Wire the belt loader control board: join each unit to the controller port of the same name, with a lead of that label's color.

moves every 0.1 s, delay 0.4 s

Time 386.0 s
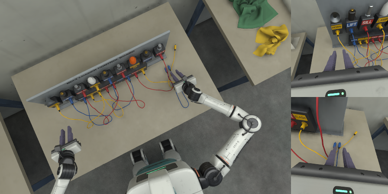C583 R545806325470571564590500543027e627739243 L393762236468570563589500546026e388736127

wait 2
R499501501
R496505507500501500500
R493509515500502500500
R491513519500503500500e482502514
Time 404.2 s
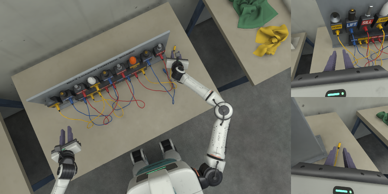C583 R548807360507571570600500491029e592741260 L393762236468570563589500546026e388737127

R500513508
R500512505
R500507502
hold
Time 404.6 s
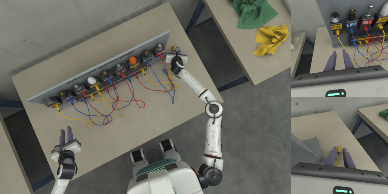C583 R549814369507571570599500489029e583747261 L393763236468570563589500546026e388737127

hold
R501500500500500500471
hold
hold
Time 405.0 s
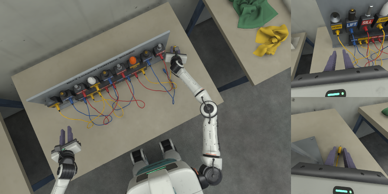C583 R549818370507571570599500490029e581750261 L393762236468570563589500546026e388737127

hold
hold
hold
hold
hold
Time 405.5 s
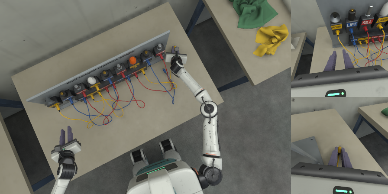C583 R549818370507571570599500490012e581750261 L393762236468570563589500546026e388737127

R499488494
R499475487
R503464483500499500500
R508460482500498500500e532472494
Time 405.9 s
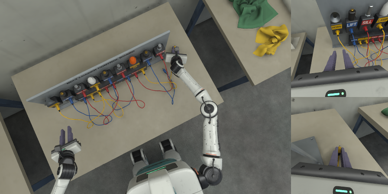C583 R549818370507571570599500490012e581750261 L393762236468570563589500546026e388737127

R515457483499496500500e536472490
R521455484499495500500e537474487
R523455484499495500500
R524456483499494500500
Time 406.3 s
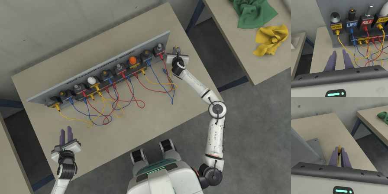C583 R551804364506570571600500491012e593740260 L393763236468570563589500546026e388737127

R523458478500494500500
R522462471500494500500
R520468464500494500500
R516474458499494500500
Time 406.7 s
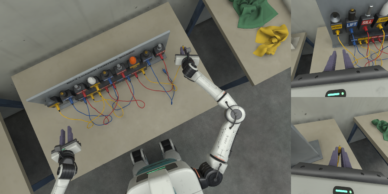C583 R560785357501571571600500499012e610730253 L393763236468570563589500546026e388737127

R503479455499494500500
R488483455499493500500e519497481
R472490461499493500500e506493492
R459496468499494500500
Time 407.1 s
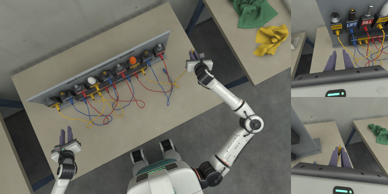C583 R569769339493570571600500509012e627728242 L393762236468570563589500546026e388737127

R451499473499494500500
R450500476500494500500
R450501476500494500500
R450500476500494500500e474487516
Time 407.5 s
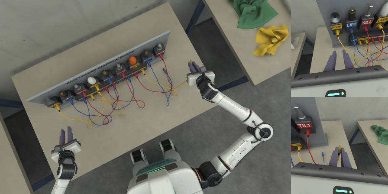C583 R556765323487571570598500519012e630726238 L393762236468570563589500546026e388737127

R450500476500494500500e473485515
R450500476500494500500e470487515
R451500477499494500500e468488514
R451500477499494500500e466489513
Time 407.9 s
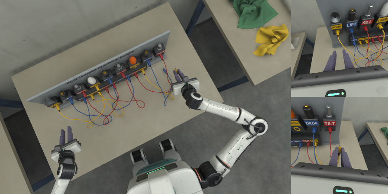C583 R537765313482571568597500526012e621722244 L393762236468570563589500546026e388737127

R449498479500494501500e464490512
R450499485500494501500e462492511
R455498504500493500500
R461496523500493500500
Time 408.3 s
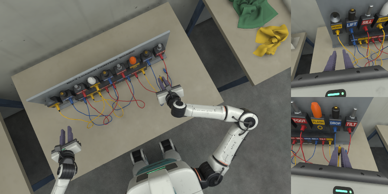C583 R515765303476571566594500534012e606716250 L393763236468570563589500546026e388737127

R471498530500495501500
R481500529
R488502524501499501500
R492504519
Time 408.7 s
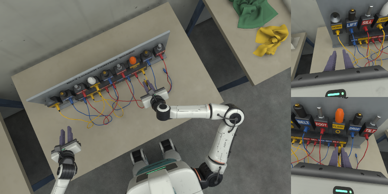C583 R495764303470571563590500543012e591714255 L393762236468570563589500546026e388737127

R496503512
hold
hold
hold
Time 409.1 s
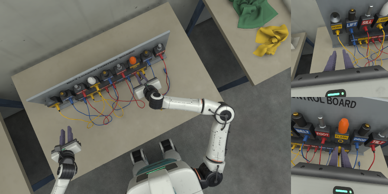C583 R489765313468571563589500545012e584717257 L393763236468570563589500546026e388737127

hold
hold
R498500504
R496500508
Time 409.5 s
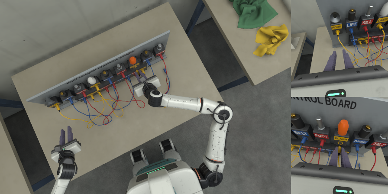C583 R488765315468571563589500545012e584718257 L393762236468570563589500546026e388737127

R495500510
R495500511
R496500507
hold
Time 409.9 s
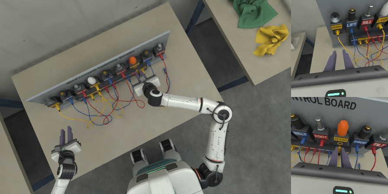C583 R487765317468571563589500545012e582718257 L393763236468570563589500546026e388737127

hold
hold
hold
R497500507
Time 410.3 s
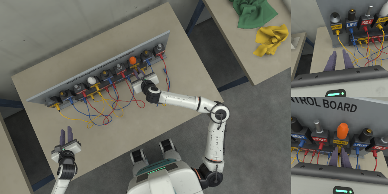C583 R487765318468571563589500545012e580719257 L393762236468570563589500546026e388737127

R495500510
R495500511
R494500511
hold
R495500510
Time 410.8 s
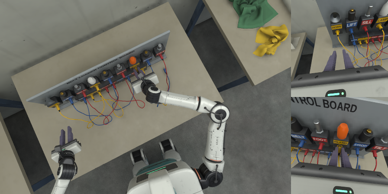C583 R486765319469572562589500545012e579719257 L393762236468570563589500546026e388737127

hold
hold
R498500505e503497499
R500500500
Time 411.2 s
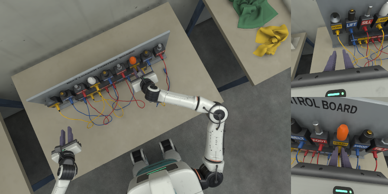C583 R486765320469572562590500544012e578719257 L393762236468570563589500546026e388737127

R500500499
hold
hold
hold
R500499499
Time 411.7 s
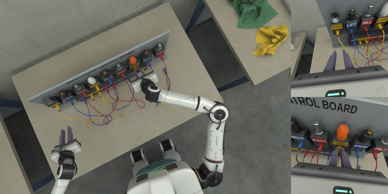C583 R486765320468571563589500545012e580718257 L393763236468570563589500546026e388737127

hold
hold
R500499499500499500514
hold
R500499498500500500500
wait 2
R501499500
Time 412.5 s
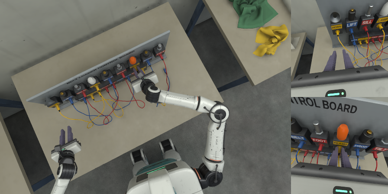C583 R486765320468571563589500545012e580718257 L393763236468570563589500546026e388737127

R504496496
R508487486
R514485474500500500480
R520493465500501500500
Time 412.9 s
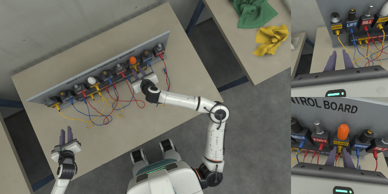C583 R486765319468571563589500545026e580718257 L393762236468570563589500546026e388737127

R527503462500502500500
R533511464499503500500
R541512478499504499500e535501491
R547509498499504499500e539504488
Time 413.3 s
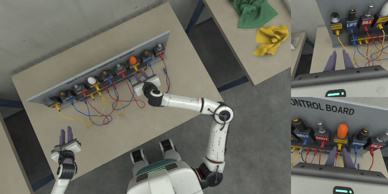C583 R492761309468570563589500545026e588715255 L393762236468570563589500546026e388737127

R551505513499504500500e542510486
R551503521499503500500e540513485
R550502524500503499500e537513484
R549503524500503499500e533514484
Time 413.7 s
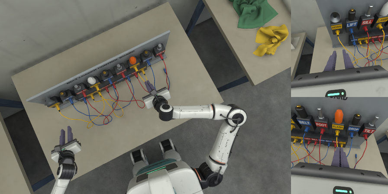C583 R509764300471570565592500540002e603715251 L393763236468570563589500546026e388737127

R545511521500503500500e528516485
R539527516500504500500e523517487
R528541510500504500500
R516548504500504500500
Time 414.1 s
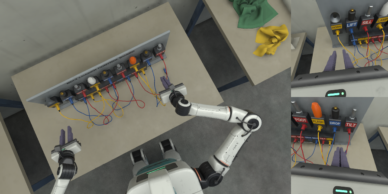C583 R528765309474570566593500537002e620722245 L393762236468570563589500546026e388737127

R507550504
R501548508500502500500
R497544515
R494541520e484509514
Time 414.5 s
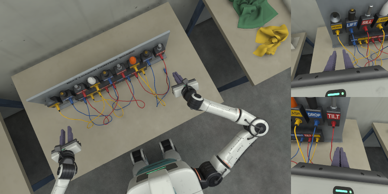C583 R543778315477571567595501532002e628730241 L393763236468570563589500546026e388737127

R492537521
R489533519
R486525512
R482513503
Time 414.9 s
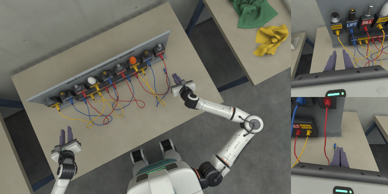C583 R543799320479571567596501529002e623736246 L393762236468570563589500546026e388737127

R483504497500500500524
R489500497
R495500498
hold
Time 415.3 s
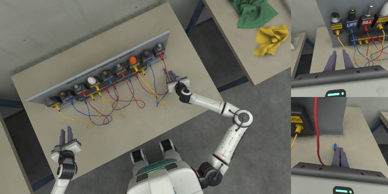C583 R538812327479571567596501529002e615740251 L393762236468570563589500546026e388738127

hold
hold
hold
hold
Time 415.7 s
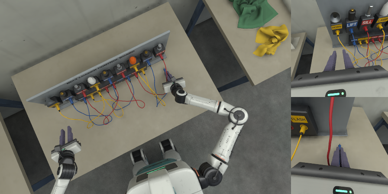C583 R533812325479571567596500529025e613740252 L393762236468570563589500546026e388738127

R499502506500496500500
R499503511500493500500
R499506511500493500500
R498508510500494500500
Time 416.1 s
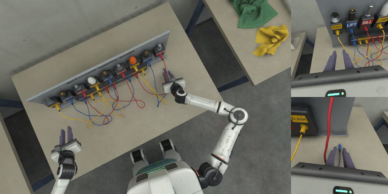C583 R533812325479571567596500529026e613740252 L393762236468570563589500546026e388738127

R498511507e495502503
R499512505e496502502
R499508502
hold
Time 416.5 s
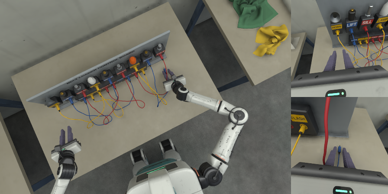C583 R533814329473571565593500538026e613741252 L393762236468570563589500546026e388738127

hold
R500500500501500500474
hold
hold
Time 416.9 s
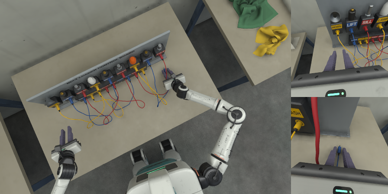C583 R532818331472571565592500539026e612742253 L393763236468570563589500546026e388738127

hold
hold
hold
hold
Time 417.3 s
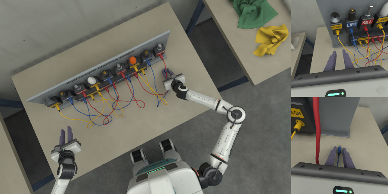C583 R532818331472570565592500539018e612742253 L393762236468570563589500546026e388737127

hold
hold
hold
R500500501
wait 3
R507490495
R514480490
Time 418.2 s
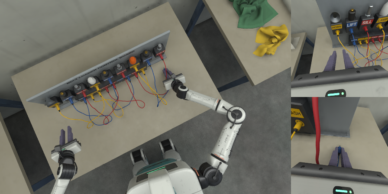C583 R532818331472570565592500539013e612742253 L393763236468570563589500546026e388737127

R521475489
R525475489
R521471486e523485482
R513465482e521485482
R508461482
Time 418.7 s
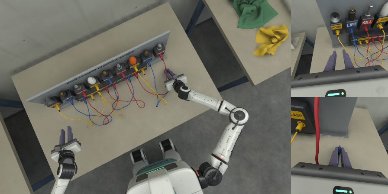C583 R538811328472570565592500539013e619739249 L393762236468570563589500546026e388737127

R505459485
R502454490
R498450493499499499500
R491450493e497481499
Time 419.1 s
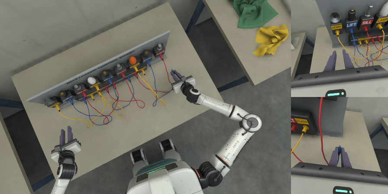C583 R544798322472570566592500539013e628734241 L393763236468570563589500546026e388737127

R484454492500499500500e491479503
R471466487e484480509
R460480481500499500500e476481514
R454491478e470482517
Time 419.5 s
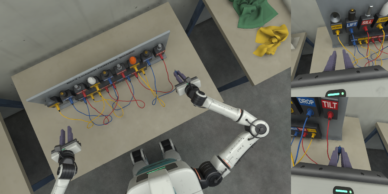C583 R545778318472571565592500540013e630728239 L393762236468570563589500546026e388737127

R452497477e467484518
R452500477500499500500e464486517
R453501477e461486515
R452500477500499501500e459487513
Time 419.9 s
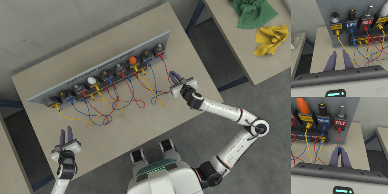C583 R531765311471571564591500541013e620719244 L393763236468570563589500546026e388737127

R452500477500499501500e456487511
R452500477
R453500477500499500500
R452501477
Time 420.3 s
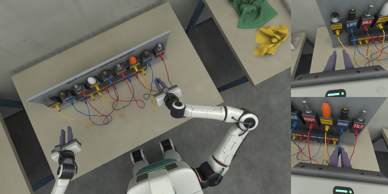C583 R510765300471571564591500542013e602713251 L393763236468570563589500546026e388737127

R453505479500499500500
R459518489e458504502
R466531500500498501500e466512503
R476541511
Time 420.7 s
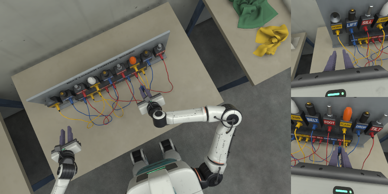C583 R489765290470571564590500543013e581709253 L393762236468570563589500546026e388737127

R486545518
R491547521
R491546521500499500500
R491536521
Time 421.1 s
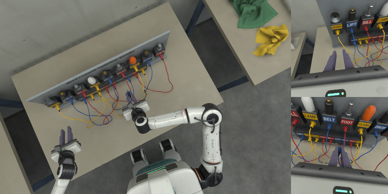C583 R472775286469571563590500544013e565714255 L393763236468570563589500546026e388737127

R492525520e492516502
R493514519e492509500
R493508516
R495504510
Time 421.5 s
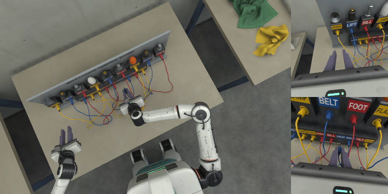C583 R468794295469571563589500545013e560726258 L393762236468570563589500546026e388737127

hold
hold
hold
hold
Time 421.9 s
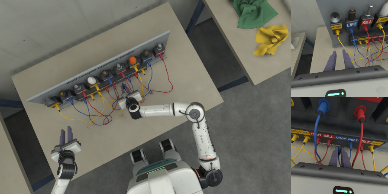C583 R464800302468571563589500545013e557730257 L393763236468570563589500546026e388737127

R499499504
R496499508
R495500509
R495500509
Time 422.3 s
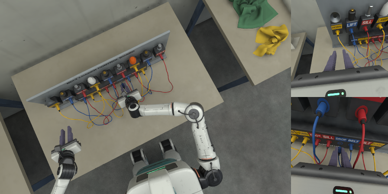C583 R464800303468571563589500545013e557730257 L393762236468570563589500546026e388737127

R496499511
R495499512501500501500
R494499513
R494500514
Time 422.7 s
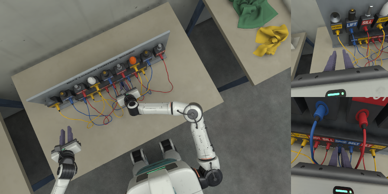C583 R462800306468571562589500545013e555731257 L393762236468570563589500546026e388737127

R495499511
R496499510
R498499506
R501499501
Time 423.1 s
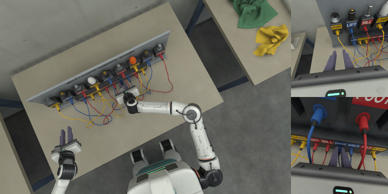C583 R461800307469572562589500545013e554732257 L393762236468570563589500546026e388737127

R501499500
hold
hold
R499499504
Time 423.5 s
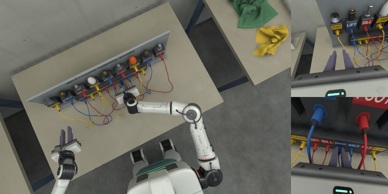C583 R461800307468571563589500545013e555732257 L393763236468570563589500546026e388737127

R497499507
R496499510501500500500
R495499512
R495499512
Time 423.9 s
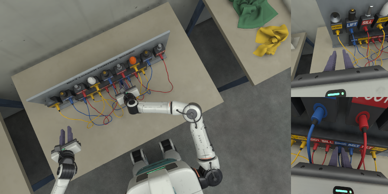C583 R461800307468571562589500545013e555732257 L393762236468570563589500546026e388737127

hold
hold
R498499506
R501499501
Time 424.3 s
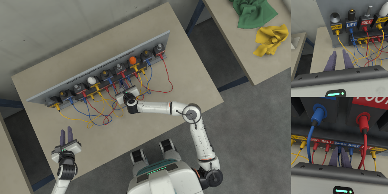C583 R461800307469573561589500545013e554732257 L393762236468570563589500546026e388737127

R501499499
hold
hold
hold
